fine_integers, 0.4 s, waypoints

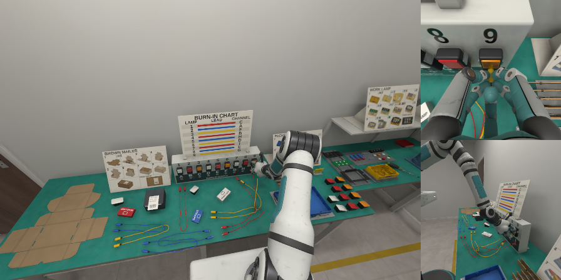R 694 -259 147, 73 1 -69, -55 -59 -59, 17, tips 0 -16 147, 15 -5 147, 4 10 143, 13 -17 93, -10 1 143. Base. Camera 25 172 1010, 76 -12 -64, -16 -99 0
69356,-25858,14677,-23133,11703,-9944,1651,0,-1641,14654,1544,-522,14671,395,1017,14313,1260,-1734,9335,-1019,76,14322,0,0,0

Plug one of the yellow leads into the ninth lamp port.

68867,-25879,14214,-23064,11634,-10049,1216,0,-1638,14625,1557,-516,14589,-354,-365,13396,1267,-1743,9344,331,390,13482,-10,-4,-5
